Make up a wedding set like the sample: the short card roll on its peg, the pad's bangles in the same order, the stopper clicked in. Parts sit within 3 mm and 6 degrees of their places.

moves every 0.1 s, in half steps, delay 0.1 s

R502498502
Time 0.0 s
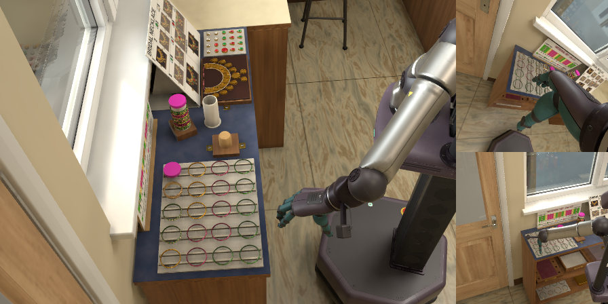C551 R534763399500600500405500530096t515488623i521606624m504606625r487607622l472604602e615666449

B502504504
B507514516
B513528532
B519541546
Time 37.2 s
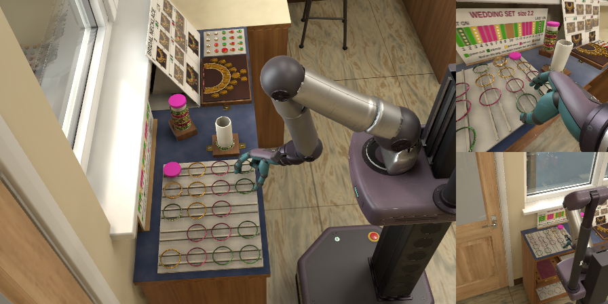C551 R500812472453582468436493576069t515505624i523589626m506589626r491540566l479539559e523691454

R483534489
R492536494t500505500i500496500m500495500
R500526498
R502514500t500505500m500495500
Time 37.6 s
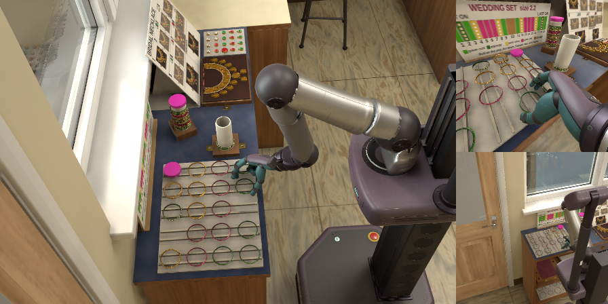C551 R498818471453582468436493576064t515507624i523587626m506586626r491540566l479539559e521695453

Rt500505500i500496500m500496500
hold
Rt500499500i500501500m500499500
Rt500502500i500501500m500498499r499500499l500500499
Rt500503500r499500498l500500498
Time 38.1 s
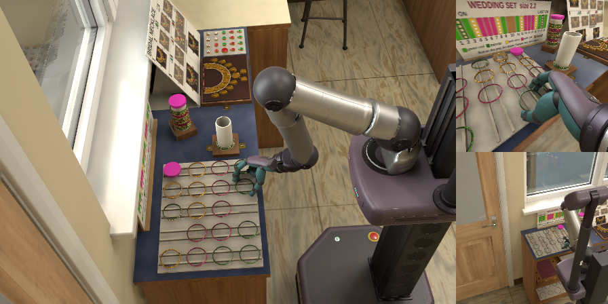C551 R498819471453582468436493576058t515510624i523584626m506583626r491540566l479539559e519698453

R500494502t500504500i500499500m500497499r500500497
R500472504l500500498
R500442508r500501498
R497414522500508500500i500499500
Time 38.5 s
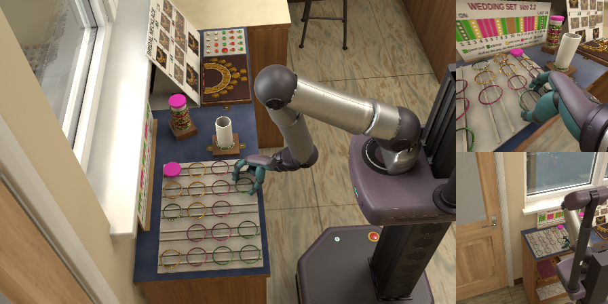C551 R497817471453582468436493576057t515511624i523584626m506583625r490540563l479539557e520696453

R490398539500518500500l500500499e590386491
R483396559500526500500
R478402573498530500500
R475412586500530500500
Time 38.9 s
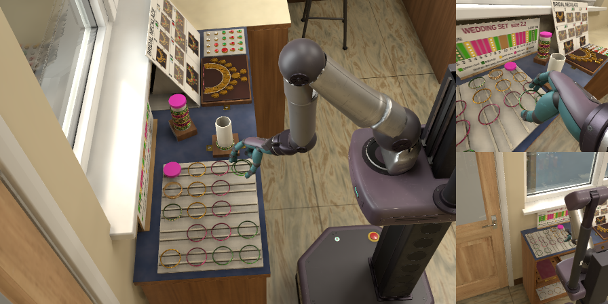C551 R495800478450582473444493583057t515511624i523583626m506583625r490541562l478539556e533678453

R471422594500530500500
R470432602500530500500
R466442606500530500500
R466458610500530500500
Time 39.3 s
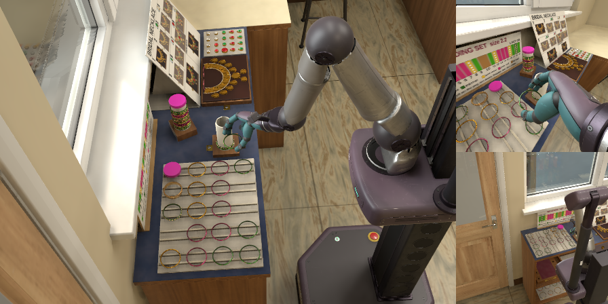C551 R490787495446582482460493591057t515511624i523583626m506583625r490541562l478539556e547667455

R466476608500530500500
R473504588500522500500
R482526563500516500500
R492530533
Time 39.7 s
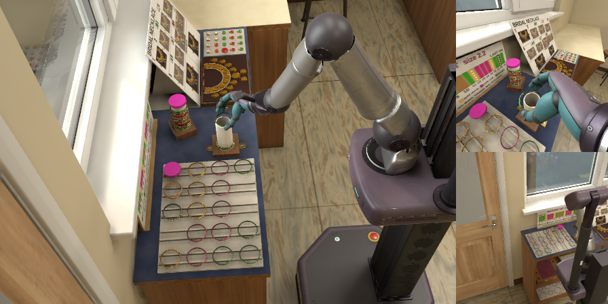C551 R484784512444582490475494597057t515511624i523583626m506583625r490541562l478539556e548667458

hold
hold
hold
hold
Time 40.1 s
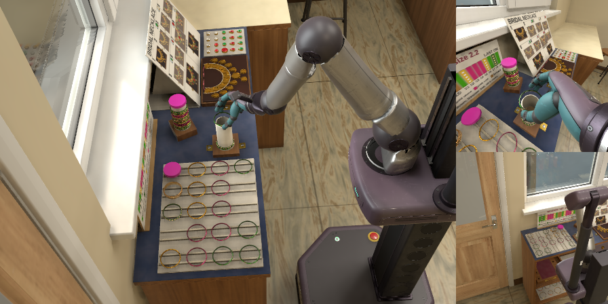C551 R483787515443582492477494597057t515511624i523583626m506583625r490541562l478539556e543670460

hold
R502512500
R502524498
R502538498
R502544498e460536500
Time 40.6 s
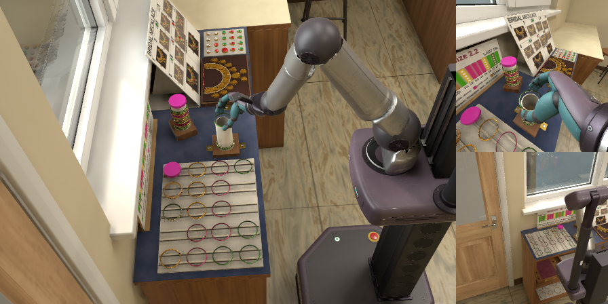C551 R483789515443582492477494597057t515511624i523583626m506583625r490541562l478539556e541671460

R502556500e450546505
R502568500
R502578500
R502584500
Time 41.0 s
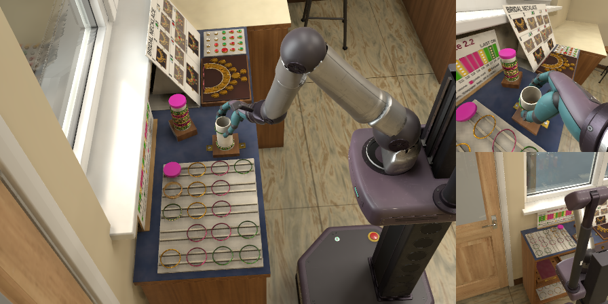C551 R483798514443582492477494597057t515511624i523583626m506583625r490541562l478539556e534679461

R502574500
R502560502t499503500m500498500
R504538500t500501500m500499500
R502520500t500499500i500501500m500501500
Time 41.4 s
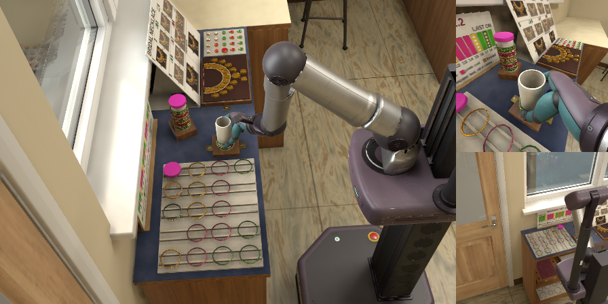C551 R483811515443582492477494597057t515511624i523583626m506583625r490541562l478539556e525690464

Rt500497500i500503500m500503500
Rt500497500
hold
Rm500501500r500500502l500500502
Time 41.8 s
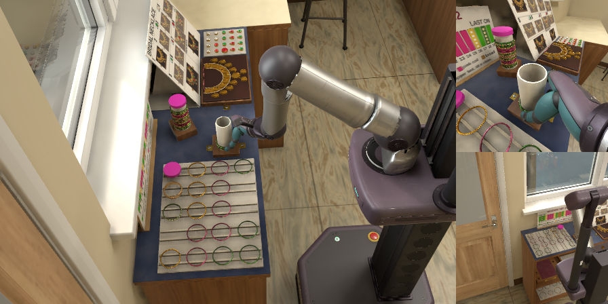C551 R483814515443582492477494597062t515509624i523585626m506585625r490541562l478539556e523692465

Rt500499500
R502494500t500497500i500503500m500503500r500499503
R502466500r500500502l501500502
R504432500r500500502
R502398500r500500501
R500380498
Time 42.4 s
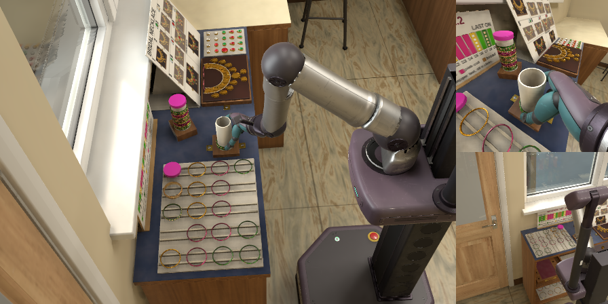C551 R483810515443582492477494597068t515506624i523588626m506588625r490541565l479539559e526688464

R489376489500492500500
R477384475500486500500
R455412450502480500500
R434444432500478500500
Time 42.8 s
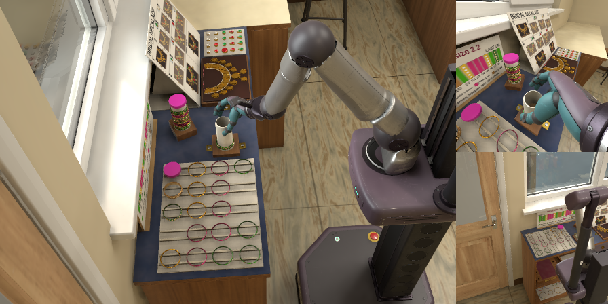C551 R481789513444582490474494596068t515505624i523588626m506589625r490540566l479539559e541672460

R423490418500476500500e490506465
R421528420500476502500
R432566428500476500500
R440588439500476502500
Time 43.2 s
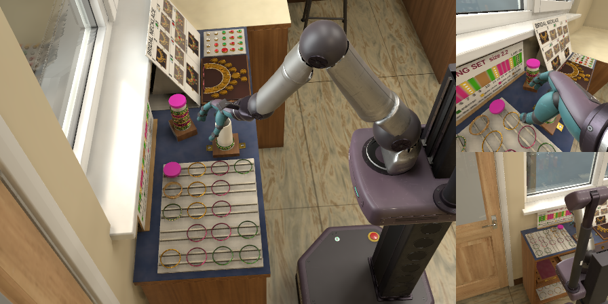C551 R469784500446582483461493592068t515505624i523588626m506589625r490540566l479539559e543670454

R457604456500476502500
R470610470500476502500
R485602483500482500500
R494584492
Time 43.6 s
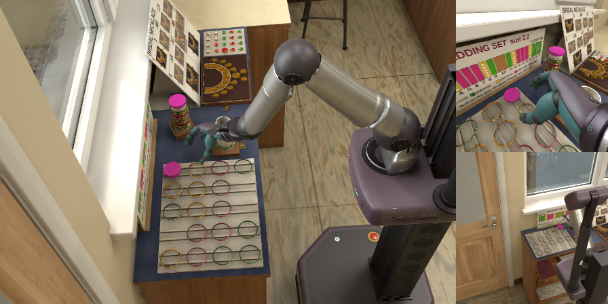C551 R460801491448582475448493585068t515505624i523588626m506589625r490540566l479539559e530683457

R500552498500496500500
hold
hold
hold
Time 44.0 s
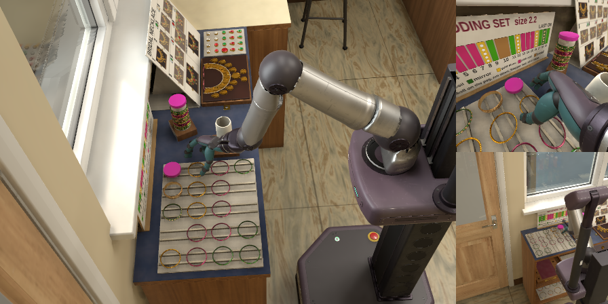C551 R459812489450582473444493583068t515505624i523588626m506589625r490540566l479539559e523691459

R502512500
R502526498
R502536498e480534497
R502534498t500505500i500496500m500495500e482534497
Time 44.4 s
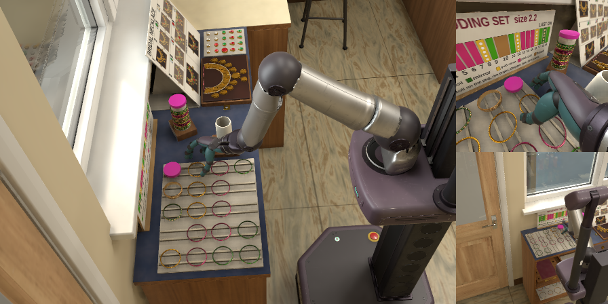C551 R459814489450582473444493583068t515505624i523588626m506589625r490540566l479539559e522693460

R502522500e488522497
R502512502m500495500e492514498
Rt500504500i500496500m500496500
Ri500496500
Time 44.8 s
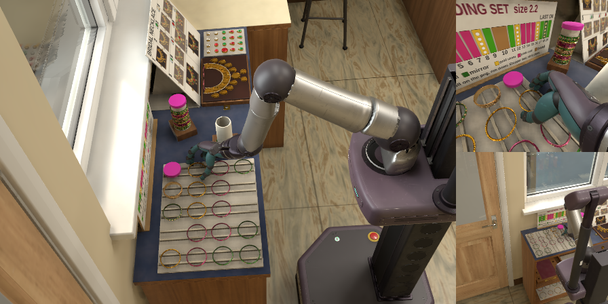C551 R459819489450582473444493583060t515510625i523585626m506584625r490540566l479539559e520697459

R502500500i500499500
Rr500500498l500500498
Rt499504500i501500500m500498500r500500497
R502496500l500500497
R502472500i500499500r500500498
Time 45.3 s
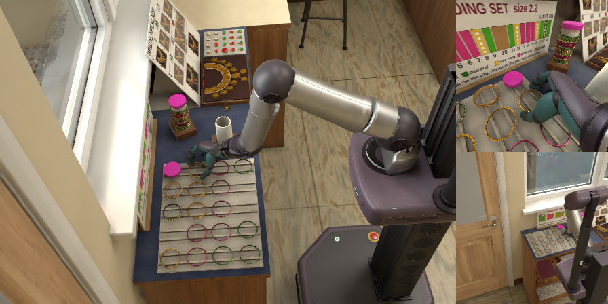C551 R459819489450582473444493583057t516510625i523583626m506583625r490540564l479539558e520698459

R502442502m500497500r500501498
R504408504500506502500t500503500
R508388506500514502500
R513378509500520500500m500496499
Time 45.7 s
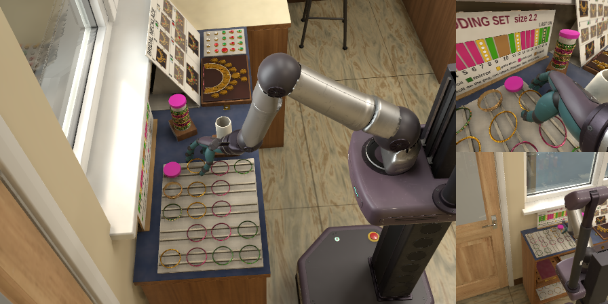C551 R459811489449582474445493583056t515511625i523582626m506583626r490541562l479539556e524691458

R519376515500522500500
R530382528500524500500
R544394542498524500500e580430467
R559420559498524500500
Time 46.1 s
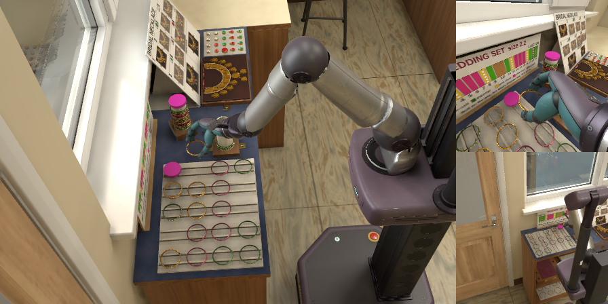C551 R462791492446582480456492589056t515511625i523582626m506582625r490541562l479539556e537675452

R572452574500524500500
R579492584500524500500
R579522582500522500500
R568540568500516500500
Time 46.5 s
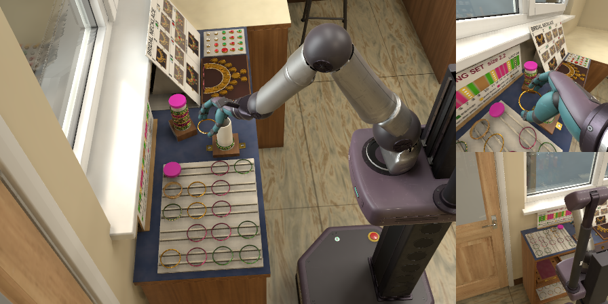C551 R473780504444582488469493595056t515511625i523582626m506582625r490541562l479539556e546668451

R553540553500510500500t501504500m500497500
R532528532
hold
R506504504500502500500
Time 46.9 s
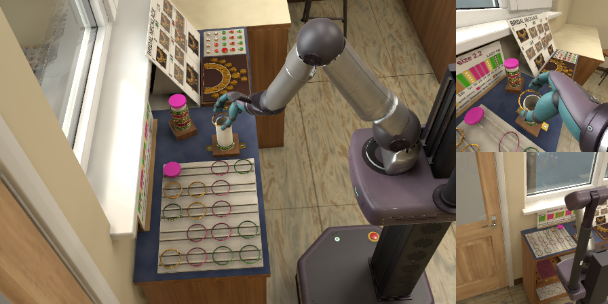C551 R482787514443582492476493597056t516511625i523582626m506582626r490541562l479539556e543670459

hold
R502498498
hold
R502500500
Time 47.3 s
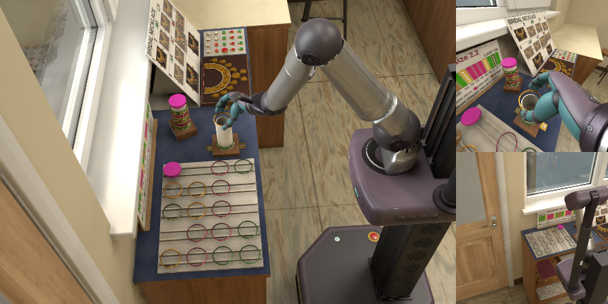C551 R483787515443582492477493597056t516511625i523582626m506582626r490541562l479539556e542671459

R502512502
R502524502
R502534500
R502540500
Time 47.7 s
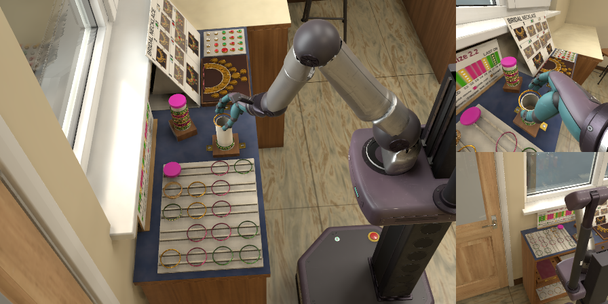C551 R483789515443582493477493597056t516511625i523582626m506582626r490541562l479539556e541672459

R502552500
R502566500
R502576500
R502580500
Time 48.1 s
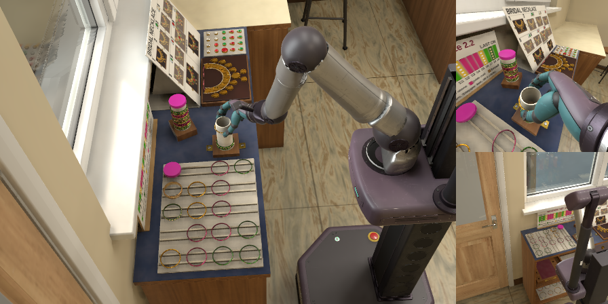C551 R483798515443582492477493597056t516511625i523582626m506582626r490541562l479539556e534678461

R502572502
R502558500t499503500m500497500e458556508
R502536500t500501500m500499500e474536501
R502518500t500499500i500501500m500501500
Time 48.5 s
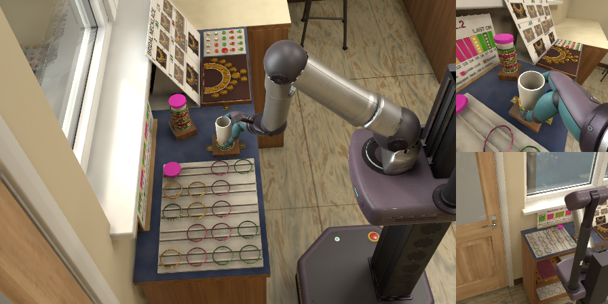C551 R483811515443582492477493597056t516511625i523582626m506583626r490541562l479539556e525689464

Rt500497500i500504500m500503500
Rt500497500m500503500
hold
Rr500500502l500500502
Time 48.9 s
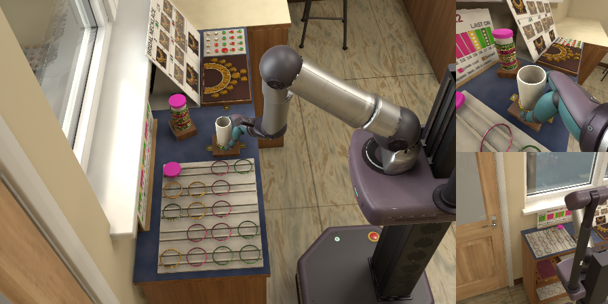C551 R483813515443582492477493597061t516509625i523585626m506585626r490541562l479539556e524692464

Ri500501500r500499503
R502494500t499497500i500503500m500503500
R502464500r500500502l500500502
R502428500r500500502
R502392500
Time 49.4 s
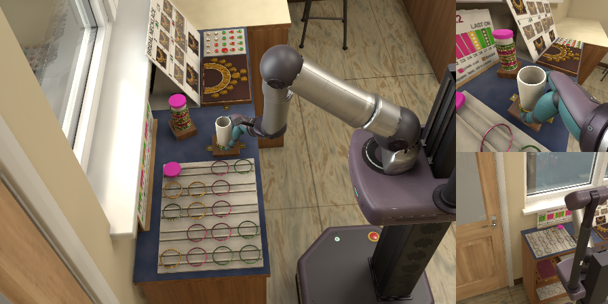C551 R483812515443582493477493597067t515506625i524588626m506588626r490540565l478539558e524691464

R504376496500498500500
R501368488500492500500l501500500
R502374472500484500500
R501392442500478500500
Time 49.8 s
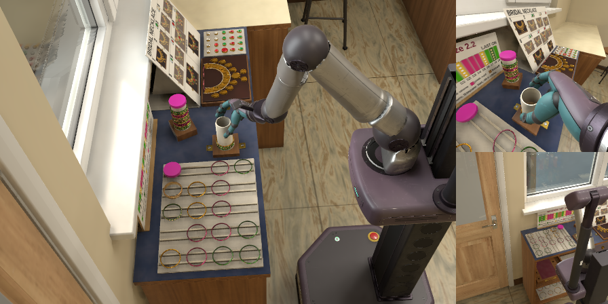C551 R483792514443582492476493597068t515505625i524588626m506589626r490540566l478539559e539674460

R499420414500478500500
R498460388500478500500
R497494376500478500500e525486445
R497526374500478500500e493504448
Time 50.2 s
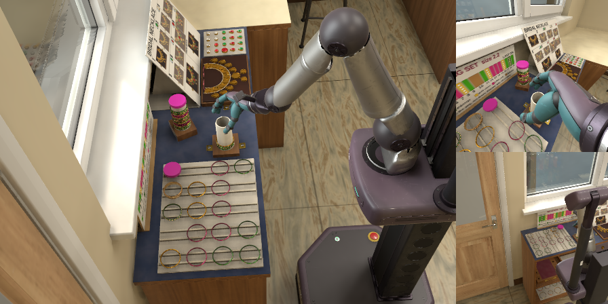C551 R483777501444582485464493593068t515505625i524588626m506589626r490540566l479539559e555662454

R497544378500478500500e471518454
R497560384500478500500e454530459
R498568390498478500500e442540459
R500578394498478500500e432552458
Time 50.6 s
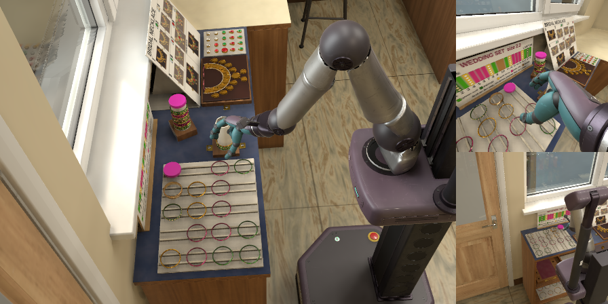C551 R482783479447582478452492588068t515505625i524588626m506589626r490540566l479539559e552664446

R500586400498476500500e425564456
R501594408500478500500e420576458
R499596420500478500500e420584462
R501590440
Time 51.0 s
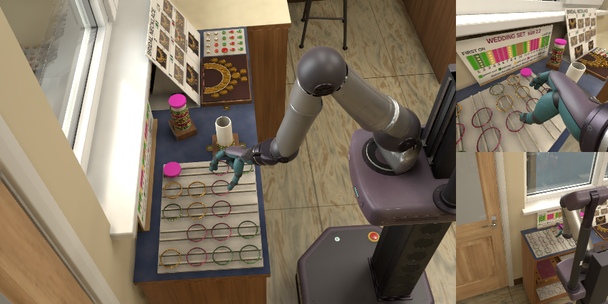C551 R482798461451582471441493580068t515505625i524588626m506589626r490540566l479539559e540674438

R500578462500490500500
R503552482
hold
hold
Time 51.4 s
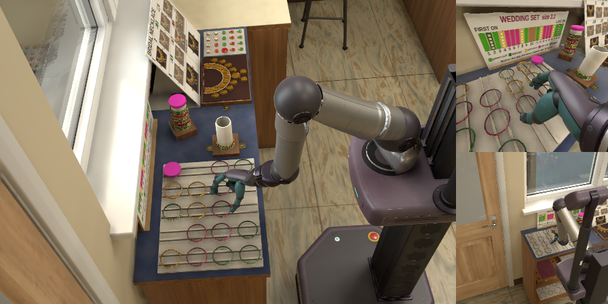C551 R482812453453582468435493576068t515505625i524588626m506589626r490540566l479539559e529687433

hold
R490510497
R481520491
R481532491
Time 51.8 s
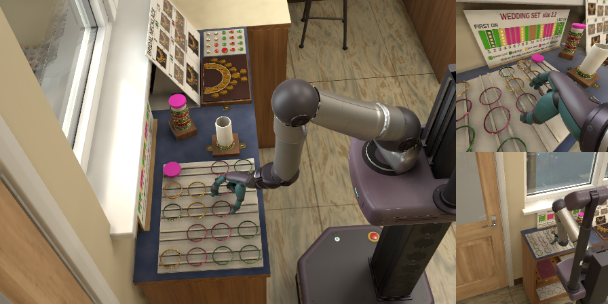C551 R482813452453582468435493576068t515505625i524588626m506589626r490540566l479539559e528689433

R492534494t500503500i500496500m500495500
R498526500
R500514502t500503500m500495500
Rt500503500i500496500m500495500
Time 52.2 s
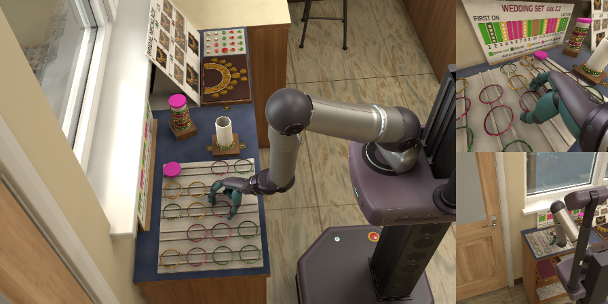C551 R479818451453582468435493576063t515507625i523585626m506585626r490540566l479539559e525694431

Rt500503500i500496500
R502500502
Rt500500499i500500499m500499499
Rt500502500i500500499m500497499r500500498l500500499
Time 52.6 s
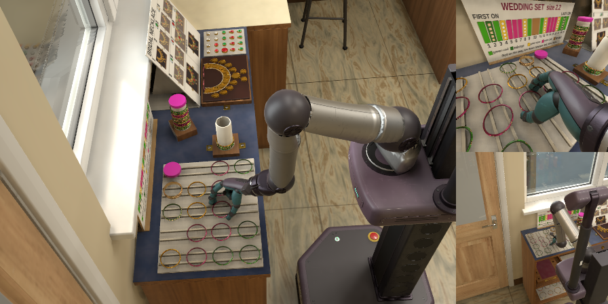C551 R479819451453582468435493576058t515508625i523581625m506581626r490540566l479539559e524695432

R502496502r500500497l500500498
R503474510t499504500i500498500m500496499
R503448522498502502500m500497500r500500497l500500498
R505426548498508502500
R508420574500516500500t500504500
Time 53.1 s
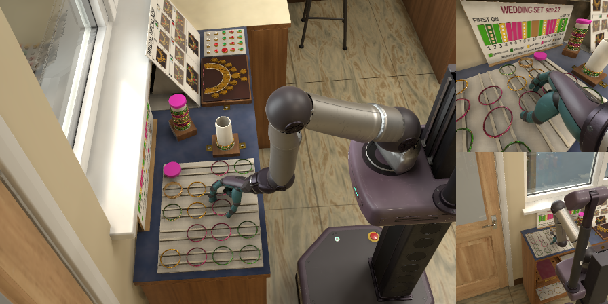C551 R479816452453582468435493576056t515509624i523580625m506581625r490540563l479539557e526691433

R509422594500522500500t500503500l500501499
R510426604500526500500e548438537
R510432608500526500500
R510434610500526500500
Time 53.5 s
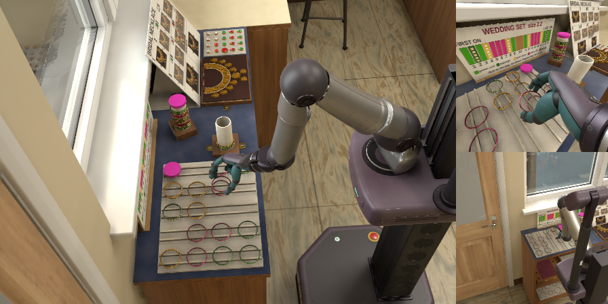C551 R480802466449582473444493583056t515509624i523579625m506581626r490540562l478540556e534679440

R510438612500526500500
R510442614500526500500
R511446616500526500500
R509452618500526500500
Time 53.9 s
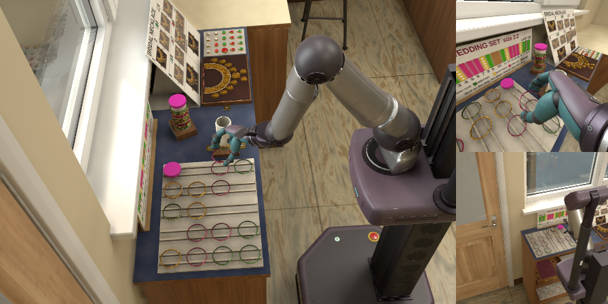C551 R481792485446582481458493590056t515509624i523579625m506581626r490540562l478540556e542671447

R509460620500526500500
R511472616500524500500
R509496596500518500500
R508518570500512500500
